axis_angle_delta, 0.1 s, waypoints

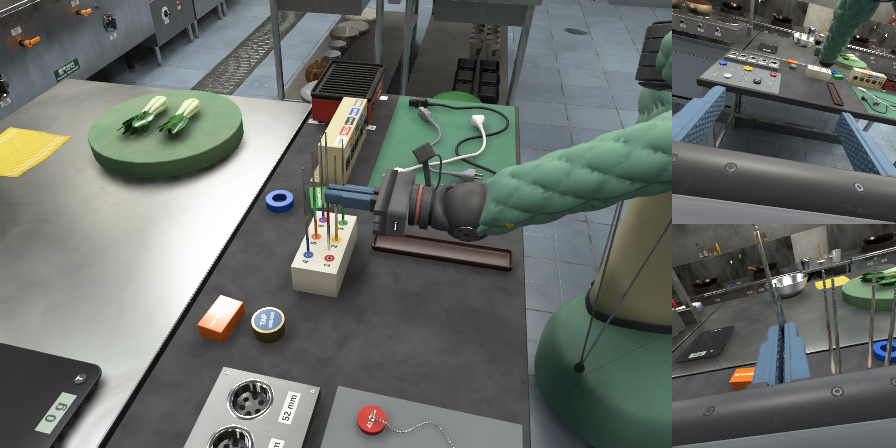R 529 -802 198, 1 -100 0, -100 -1 0, 4. L 750 104 322, 2 -99 -11, -100 -2 -1, 110. Camera 1167 -629 677, -75 -20 -63, -25 97 -1

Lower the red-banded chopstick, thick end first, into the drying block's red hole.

right position: 0.0 0.0 -1.1; rotation: 1.00 0.08 0.06 0.8; gripper: 0.0
left position: -0.1 0.0 0.1; rotation: 0.54 -0.79 0.31 0.1
